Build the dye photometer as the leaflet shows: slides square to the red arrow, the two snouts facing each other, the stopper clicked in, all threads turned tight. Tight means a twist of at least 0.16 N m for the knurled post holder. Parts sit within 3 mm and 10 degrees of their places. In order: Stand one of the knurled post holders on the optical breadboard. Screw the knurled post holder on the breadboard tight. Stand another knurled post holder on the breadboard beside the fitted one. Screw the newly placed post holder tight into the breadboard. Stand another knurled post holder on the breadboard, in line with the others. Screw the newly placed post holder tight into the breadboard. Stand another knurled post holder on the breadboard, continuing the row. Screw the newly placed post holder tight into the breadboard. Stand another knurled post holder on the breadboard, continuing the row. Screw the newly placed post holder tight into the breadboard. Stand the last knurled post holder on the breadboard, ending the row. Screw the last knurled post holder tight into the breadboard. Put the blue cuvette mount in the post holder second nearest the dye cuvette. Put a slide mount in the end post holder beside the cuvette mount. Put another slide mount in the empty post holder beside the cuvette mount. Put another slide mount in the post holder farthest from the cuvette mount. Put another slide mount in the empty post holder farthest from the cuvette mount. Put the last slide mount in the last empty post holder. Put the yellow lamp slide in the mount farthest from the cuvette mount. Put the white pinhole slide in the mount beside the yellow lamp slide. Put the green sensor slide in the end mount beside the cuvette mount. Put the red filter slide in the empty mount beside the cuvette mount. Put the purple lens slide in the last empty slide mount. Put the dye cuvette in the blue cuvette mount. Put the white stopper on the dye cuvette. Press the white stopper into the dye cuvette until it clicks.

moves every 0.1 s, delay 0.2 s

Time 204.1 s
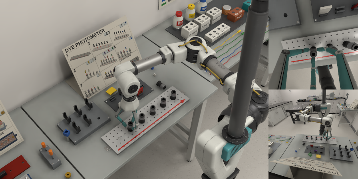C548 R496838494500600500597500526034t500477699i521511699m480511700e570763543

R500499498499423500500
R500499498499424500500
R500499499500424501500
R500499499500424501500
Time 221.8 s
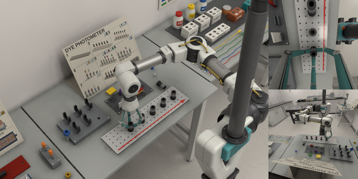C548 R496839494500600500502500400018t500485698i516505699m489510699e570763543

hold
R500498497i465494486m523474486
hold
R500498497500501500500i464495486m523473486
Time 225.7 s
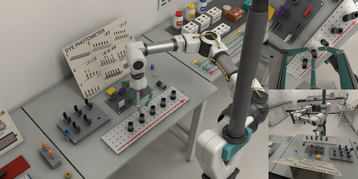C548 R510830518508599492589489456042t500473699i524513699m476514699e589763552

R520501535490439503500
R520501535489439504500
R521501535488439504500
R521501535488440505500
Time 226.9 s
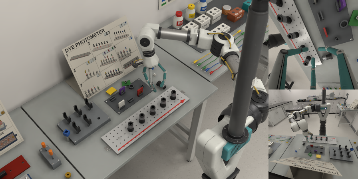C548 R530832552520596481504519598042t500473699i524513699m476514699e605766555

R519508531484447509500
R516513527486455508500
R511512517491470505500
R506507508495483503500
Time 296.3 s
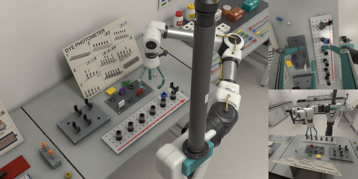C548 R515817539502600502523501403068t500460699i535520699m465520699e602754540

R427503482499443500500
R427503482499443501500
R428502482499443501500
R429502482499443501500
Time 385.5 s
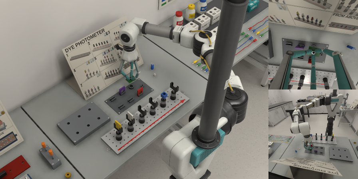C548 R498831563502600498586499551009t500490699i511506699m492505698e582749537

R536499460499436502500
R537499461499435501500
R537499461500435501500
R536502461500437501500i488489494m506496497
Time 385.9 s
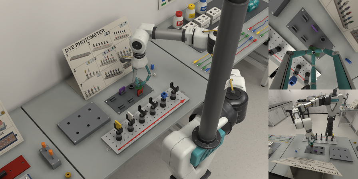C548 R510831551501600499533500595009t500490699i511506699m492505698e597748537

R534508462500439501500
R528519469500450500500
R518530479500467500500
R509531489499483499500
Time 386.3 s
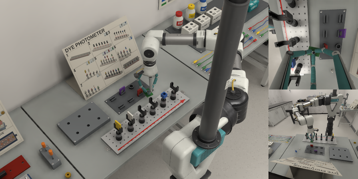C548 R521834540499600501467499595009t500490699i511505699m492505697e609748534

R503522495
hold
hold
hold
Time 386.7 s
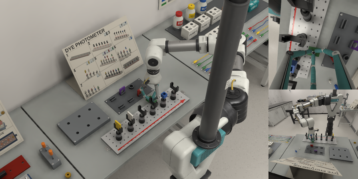C548 R523842537500600500454500589009t500490699i511505699m492505697e610751534

Rt501509497i487490494m505496498
hold
hold
hold
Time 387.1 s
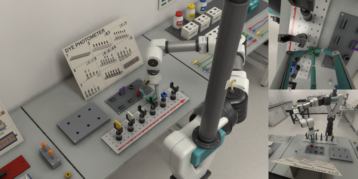C548 R523842537500600500454501589009t500490699i511506699m492505697e610751534

hold
R500499499
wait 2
R500501500499501501500
R500503500497503502500
R501504500496504503500
R501504500
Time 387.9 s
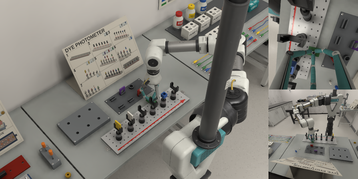C548 R523843537500600498455501589009t500490699i511506699m492505697e610751534

R501504499498502502500
R500503499
R500502499
hold
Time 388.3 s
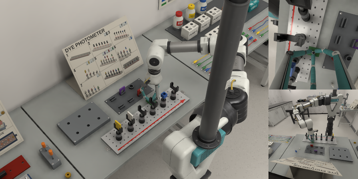C548 R523844537497600495457503590009t500490699i511506699m492505697e612752533

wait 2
Rt501507498i491491496m503498499
Rt500502500i497497499m501499500
Rt500499500i501500500m499500500
Rt500499500i501501500m499501500
Rt500498500i501501500m498501500
Rt500498500i502501500m498501500
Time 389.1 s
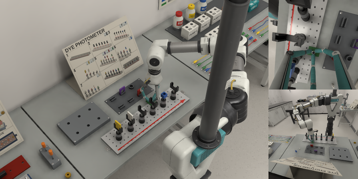C548 R523845538497600495457503590013t500487699i513507699m490506698e612752533

Rt500494500i505503500m495503500
Rt500488500i512507500m489506501
Rt500484500i514508500m484509501
Rt500487500i511507500m487508501
Ri505503500m493504501
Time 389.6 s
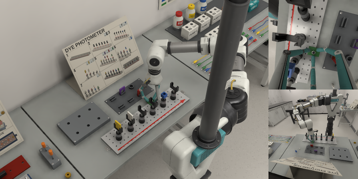C548 R523845538497600495457503590039t500474699i524513699m479512699e612752533

hold
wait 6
R500496499
R500483499e501490501
R500466499e503484501
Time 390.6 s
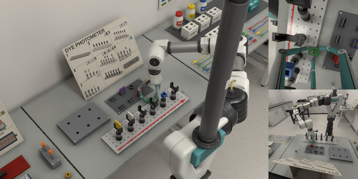C548 R523845538497600495457503590053t500467699i528516699m472516699e612752533

R500450499e507481500
R500440498
R500435498
R500436498
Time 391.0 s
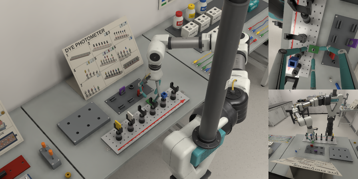C548 R523832538497600496457503590053t500467699i528516699m472516699e613747533

R499453498
R500472498
hold
hold
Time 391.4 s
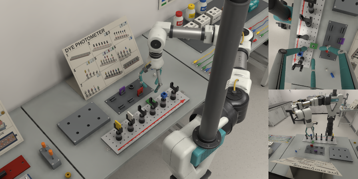C548 R523816538497600496457502590053t500467699i528516699m472516699e614742533

hold
hold
hold
B503493500
B507480500
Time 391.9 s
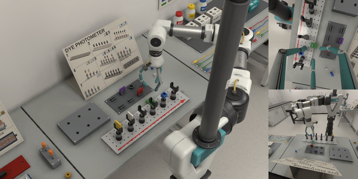C548 R523815538497600495457503590053t500467699i528516699m472516699e614742534

B511465500
B515453500
B517446500
B518445500
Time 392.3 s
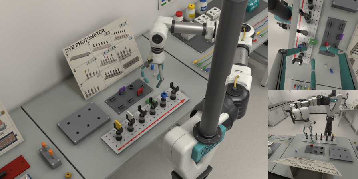C548 R529815548498600496457503590053t500467699i529516699m472516699e621742545

B517450500
B515459500
B510471500
B505485500
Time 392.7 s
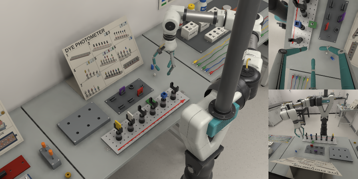C548 R543816570496600495457503590053t500467699i528516699m472516699e633742564

R495496493501500499500
R495497494
hold
hold
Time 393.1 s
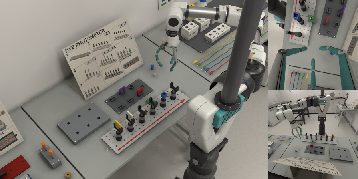C548 R543815571497600495457503590053t500467699i529516699m472516699e632742568

hold
hold
hold
hold
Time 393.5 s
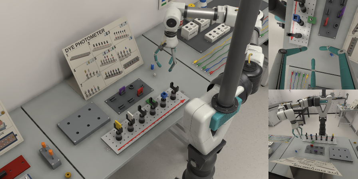C548 R543815572497600496457503590053t500467699i529516699m472516699e634742568

hold
R497500496499499499500
R484505488493496493500
R468511478485491486500
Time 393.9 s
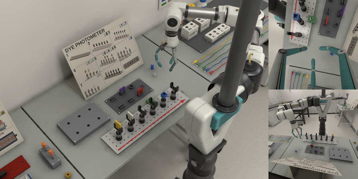C548 R543815572497600495457503590053t500467699i529516699m472516699e634742568

R455517470479488480500
R448520466475486478500
R448520463473486479500
R449522462472487480500e392522486
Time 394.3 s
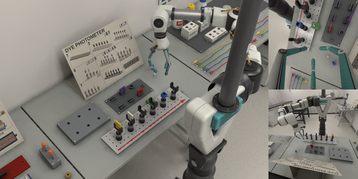C548 R533820563516596477451528582053t500467699i529516699m472516699e610746571

R450524463472488481500e393524474
R454529467474489483500e397528464
R465534474481492488500
R479537483489495493500
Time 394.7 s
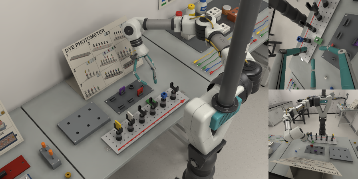C548 R519827551541578454451562561053t500467699i529516699m472516699e575754565

R492528491
R498516496
hold
hold
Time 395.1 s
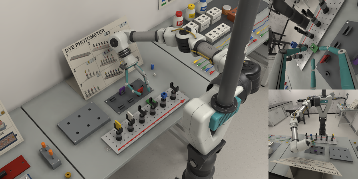C548 R514836546548570448453571552053t500467699i529516699m472516699e562761557

hold
R500499499500500500500
hold
hold
hold
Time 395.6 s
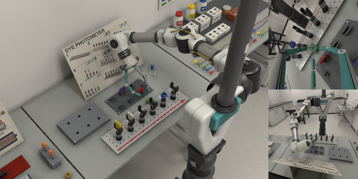C548 R514837546548571448452571552053t500467699i529516699m472516699e562762557

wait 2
R501499498
hold
R502499499
R501499499
hold
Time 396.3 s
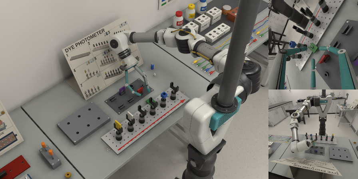C548 R514837546548571448452571552053t500467699i529516699m472516699e562762557

hold
R505506493
R509513489500501501500
R512518486
R512517486
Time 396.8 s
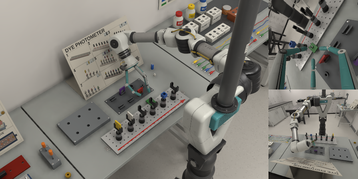C548 R515838546548571448452571552053t500467699i529516699m472516699e564763558

R510515487
R509513488
R507509491
hold
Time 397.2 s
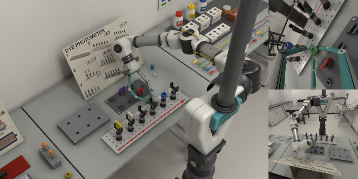C548 R519843542547571448452570552053t500467699i529516699m472516699e568766559

hold
hold
hold
Rt500508500i495497502m505497502
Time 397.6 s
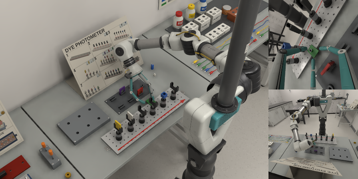C548 R520845540547571447452570552053t500467699i529516699m472516699e569766559

Ri492496500m508495500
Rt500508500i491495499m509495499
Rt500504500i490494498m511494498
Ri489495498m512495497
hold
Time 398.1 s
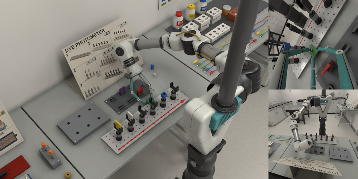C548 R520845540547571447452571552036t500477699i523511700m478511700e569766559

Ri489499498m510499498
hold
hold
R500492499
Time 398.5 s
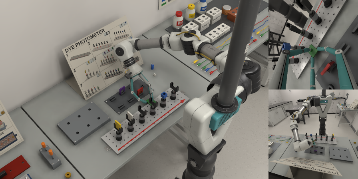C548 R520845540547571447452571552035t500478699i523511700m478510700e569766559

R500484499
R500470499
R500458499501501500500
R503447498508504497500e510461514
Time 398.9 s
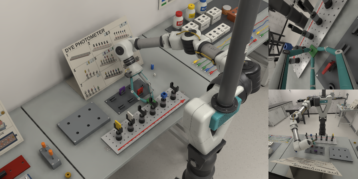C548 R520842541547571447452570552035t500478699i522511700m478510700e570765560

R508441497516507493500e511443516
R515445496527512488500e513436515
R519454495535516486500e513436511
R522464494540520485500e510438506
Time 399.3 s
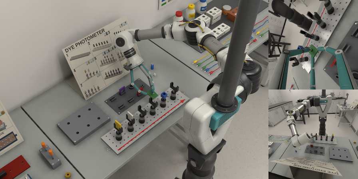C548 R522825541548575455459564565035t500478699i522511700m478510700e574750565

R523469495542522487500e506441502
R523472494543523489500
R523473494544523491500
R523474494545523493500
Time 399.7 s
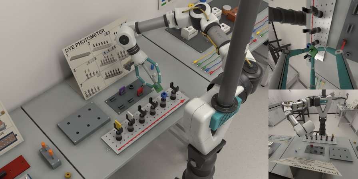C548 R529815541552583480485532593035t500478699i522511700m478510700e577731566

R523474495545523496500
R523474495546523498500
R523475495546523501500
R523476495546522503500e486461483
